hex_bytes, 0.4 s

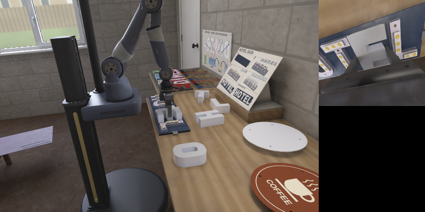R 16 489 1087, 0 100 0, 14 0 -99, 73. Base. Camera 540, -3 38 92, 100 7 0

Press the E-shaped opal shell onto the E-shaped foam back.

7F68018838008008007D2800800800
